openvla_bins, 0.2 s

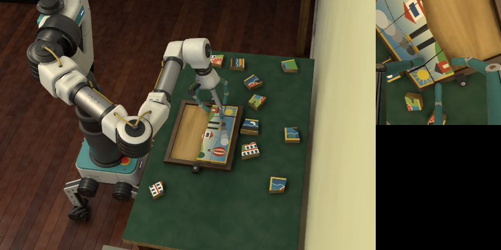R 110 -59 1713, 27 62 73, -30 -67 68, 63, tips 0 -39 199, 32 18 200, -33 19 200. Base. Camera 1354, -10 -61 -78

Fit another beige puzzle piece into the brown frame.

128 128 128 128 128 128 93 128 129 128 128 128 128 128 128 128 128 128 128
